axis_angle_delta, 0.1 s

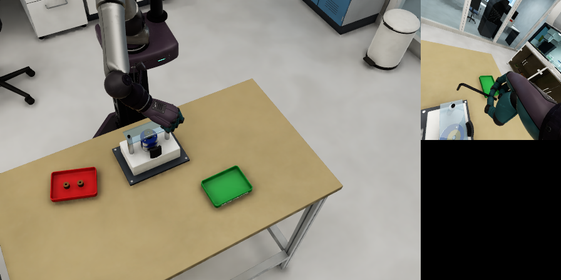R 580 -42 229, -5 14 -99, 58 81 9, 0, tips 19 38 105, 20 52 107, 7 45 63, -10 43 56, -22 42 51. Base. Camera 1347 -325 1255, -52 29 -80, 43 90 5

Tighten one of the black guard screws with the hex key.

position: 1.9 1.9 -0.9; rotation: -0.02 -0.07 1.00 22.6; gripper: 0.0; thumb: 0.2 1.0 -0.5; index: 0.1 -1.0 -0.7; middle: 0.0 0.0 0.0; ring: 0.0 0.0 0.0; little: 0.0 0.0 0.0
base: 0.0 0.0 0.0
